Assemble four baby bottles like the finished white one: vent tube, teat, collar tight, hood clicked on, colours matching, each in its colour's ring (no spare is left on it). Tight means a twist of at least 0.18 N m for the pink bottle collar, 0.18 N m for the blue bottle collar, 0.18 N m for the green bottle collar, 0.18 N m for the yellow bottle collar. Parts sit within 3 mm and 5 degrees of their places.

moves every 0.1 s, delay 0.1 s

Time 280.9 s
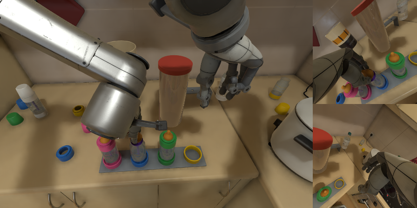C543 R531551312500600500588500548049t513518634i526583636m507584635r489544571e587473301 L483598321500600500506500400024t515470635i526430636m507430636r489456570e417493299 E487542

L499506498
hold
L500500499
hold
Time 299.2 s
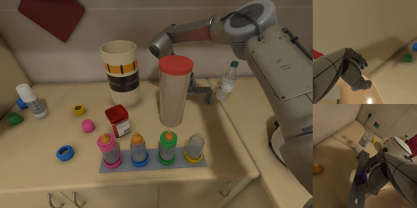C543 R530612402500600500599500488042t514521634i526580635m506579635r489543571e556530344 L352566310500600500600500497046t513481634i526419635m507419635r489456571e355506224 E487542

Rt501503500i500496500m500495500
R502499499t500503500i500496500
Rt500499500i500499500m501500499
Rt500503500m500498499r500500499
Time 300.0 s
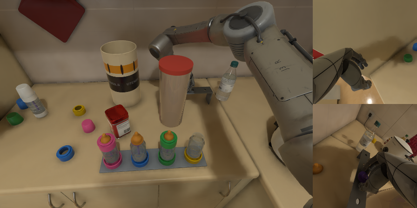C543 R530612403500600500599500488035t514524634i526576635m507576635r489543568e556530345 L352566310500600500600500497046t513481634i526419635m507419635r489456571e355506225 E487542

Rt500506499r500500497
Rt500507499r500500497
Rt500507499r500501497
R501498499
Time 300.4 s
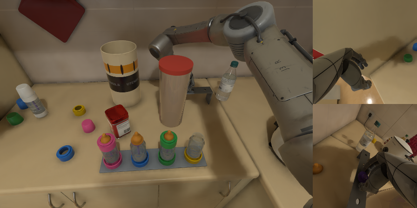C543 R530612403500600500599500488034t514524634i526575635m507575635r489543565e556530345 L352566310500600500600500497046t513481634i526419635m507419635r489456571e355506225 E487542

R501491499
R501481499t500507499r500501499
R502469498
R502461498
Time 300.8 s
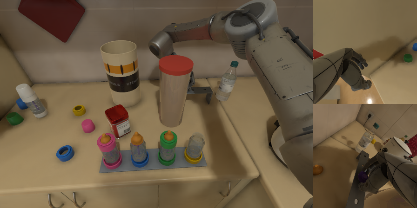C543 R530607402500600500599500488034t514524634i526575635m507575635r489545563e557526343 L352566310500600500600500497046t513481634i526419635m507419635r489456571e355506224 E487542

R501457498
R502458499
R507464496500501500500
R514470491
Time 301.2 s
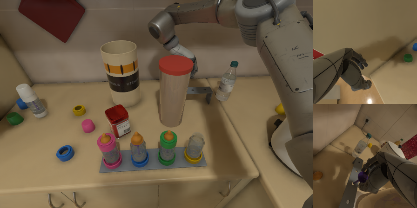C543 R530589402500600500599500488034t514524634i526575635m507575635r489545562e560516341 L352566310500600500600500497046t513481634i526419635m507419635r489456571e355506225 E487542

R525474484500501500500e521479490
R533475477500502500500
R538477470
R539480466499502500500
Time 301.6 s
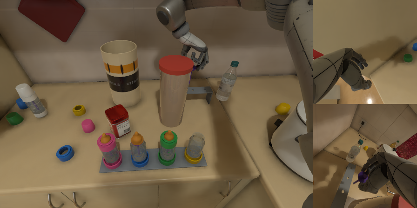C543 R541577394500600501599501486034t514524634i526575635m507575635r489545562e575505334 L352566310500600500600500497046t513481634i526419635m507419635r489456571e355506225 E487542

R537483462499503500500
R533485458
R525487454
R517488451e528487477
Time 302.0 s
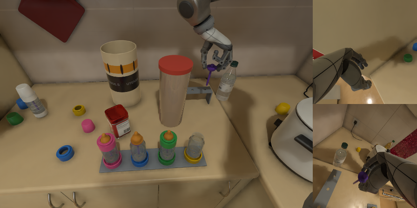C543 R556570378499600502599501484034t514524634i526575635m507575635r489545562e593499323 L352566310500600500600500497046t513481634i526419635m507419635r489456571e355506225 E487542

R507490448e516481477
R496492447498498499500e509482481
R485494448498496499500e502488489
R478497451499496500500e495490495
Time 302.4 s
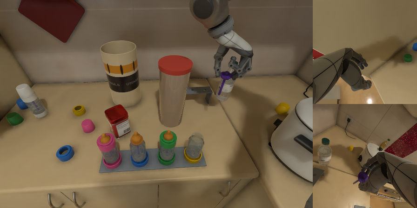C543 R557566355500600502599500486034t514524634i526575635m507575635r489545562e599492314 L352566310500600500600500497046t513481634i526419635m507419635r489456571e355506225 E487542

R472500454499495500500
R468502456498493500500
R466505459498492500500
R468510462498492500500e470491510
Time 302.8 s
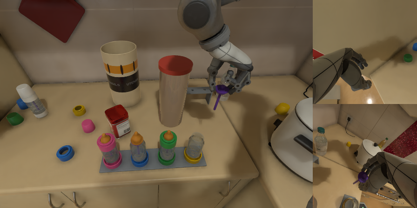C543 R544567336500600502600500495034t514524634i526575635m507575635r489545562e592488315 L352566310500600500600500497046t513481634i526419635m507419635r489456571e355506225 E487542

R474517469499493501500
R482523478499495501500
R492531488499497501500
R498538496
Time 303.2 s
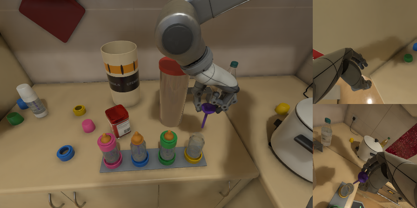C542 R534575324501600501600499505034t514524634i526575635m507575635r489545562e581488321 L352566310500600500600500497046t513481634i526419635m507419635r489456571e355506226 E487542

R501541499e485518520
R501540499e487523520
R501531499e492523518
R501522499e494516512
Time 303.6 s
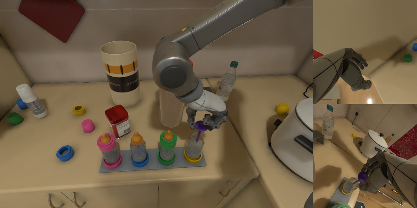C543 R534593324500600500600500505034t514524634i526575635m507575635r489545562e576497329 L352566310500600500600500497046t513481634i526419635m507419635r489456571e355506225 E487542

R501514498
R501508499
R501503499
R502501499
